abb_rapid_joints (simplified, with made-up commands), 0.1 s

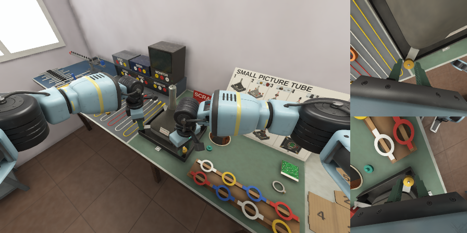R joints 111 17 -99 90 -96 79 -146, 500 -39 69, 0 0 -100, -64 77 0, 33. L joints 114 18 -104 59 -85 76 145, 637 161 73, 0 0 -100, -97 -26 0, 33. Torso joints 405. Base. Head 0 44. Camera 196 0 554, 72 0 -70, -1 -100 0
T_ROB_R: MoveAbsJ [110.7,16.7,-99.1,89.6,-95.6,79.3,-145.8], v10, fine, tool0;
T_ROB_R: g_MoveTo 32.8;
T_ROB_L: MoveAbsJ [113.9,18.3,-104.0,58.5,-84.7,75.7,144.9], v10, fine, tool0;
T_ROB_L: g_MoveTo 33.3;
Set_torso [405.2];
Set_base [0.0,0.0,0.0];
Set_head [-0.3,44.2];

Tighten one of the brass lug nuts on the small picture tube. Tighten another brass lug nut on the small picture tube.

T_ROB_R: MoveAbsJ [110.9,16.7,-99.4,89.6,-95.4,79.1,-159.8], v20, fine, tool0;
T_ROB_R: g_MoveTo 16.8;
T_ROB_L: MoveAbsJ [113.9,18.3,-104.1,58.5,-84.6,75.7,158.9], v10, fine, tool0;
T_ROB_L: g_MoveTo 16.3;
Set_base [0.0,-0.1,0.0];
